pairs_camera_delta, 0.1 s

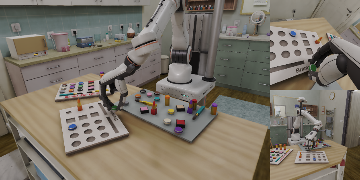R -85 67 760, 4 91 42, -93 -11 34, 22, tips 22 46 176, 34 89 178, 9 89 177, -15 60 80, -31 59 73. Base. Camera 421, -3 -91 -40

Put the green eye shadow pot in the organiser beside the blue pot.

position x=-40 y=+13 z=-26 rotation rx=-0.4 ry=+2.6 rz=+1.7 grip=-15 thumb thumb_x=+1 thumb_y=+10 thumb_z=-3 index index_x=-1 index_y=-5 index_z=-1 middle middle_x=+0 middle_y=-4 middle_z=-2 ring ring_x=+0 ring_y=+2 ring_z=-1 little little_x=+1 little_y=+0 little_z=+0 | base forward=+0 left=+0 turn_left=+0.0
